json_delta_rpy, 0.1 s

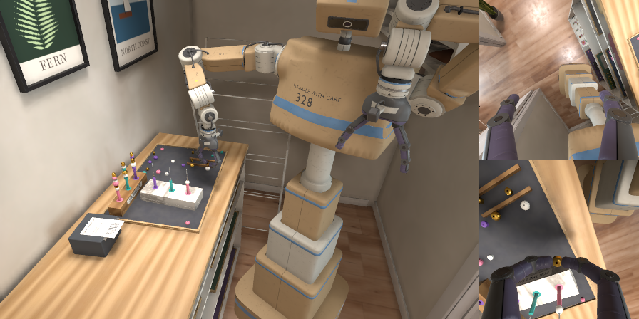R 262 -364 113, 1 0 -100, -4 100 0, 11, tips 0 -17 130, 0 10 130. L 333 237 457, 0 0 -100, 0 -100 0, 126, tips 0 75 146, 0 -74 147. Base. Camera 978 363 806, -66 -52 -54, -64 77 4

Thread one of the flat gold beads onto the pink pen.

{"right": {"position": {"x": 21.9, "y": 5.4, "z": 12.0}, "rotation": {"roll": 0.1, "pitch": -0.4, "yaw": -3.5}, "grip": 0.00}, "left": {"position": {"x": 0.2, "y": 0.4, "z": -0.1}}}
